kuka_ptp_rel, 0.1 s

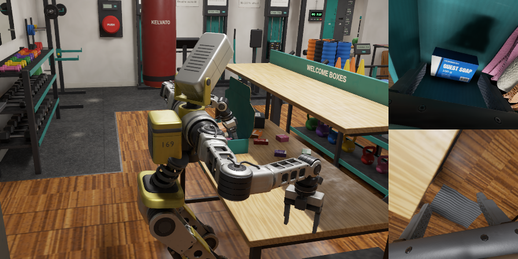R joints 83 97 -87 120 -92 86 -22, 305 -424 81, 0 0 -100, 71 -71 0, 80. L joints 72 96 -85 119 76 -60 28, 378 423 57, 34 0 -94, 0 100 0, 93. Torso joints 315. Base. Camera -280 -1322 750, 23 92 -33, 97 -24 2

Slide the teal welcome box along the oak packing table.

L: PTP_REL {A1 0.62, A2 1.06, A3 1.16, A4 0.98, A5 1.16, A6 -1.44, A7 -0.44}
